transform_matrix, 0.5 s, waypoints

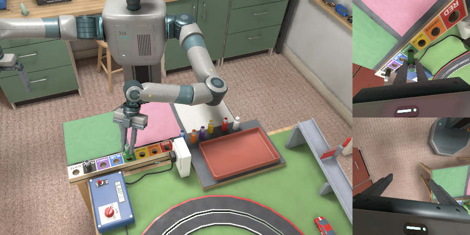R 449 -502 232, 0 0 -100, 0 100 0, 128. L 668 -22 86, 39 -15 -91, 34 94 -1, 24. Camera 1424 136 1130, -66 4 -75, 4 100 1
right matrix: -1.000 0.000 -0.002 0.449 0.000 1.000 0.000 -0.502 0.002 0.000 -1.000 0.232; gripper: 0.128
left matrix: -0.855 0.338 0.393 0.668 0.301 0.941 -0.153 -0.022 -0.422 -0.012 -0.907 0.086; gripper: 0.024

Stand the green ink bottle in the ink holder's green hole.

right matrix: -1.000 0.000 -0.001 0.449 0.000 1.000 -0.001 -0.502 0.001 -0.001 -1.000 0.232
left matrix: -0.855 0.338 0.393 0.668 0.306 0.941 -0.144 -0.019 -0.418 -0.003 -0.908 0.076; gripper: 0.021
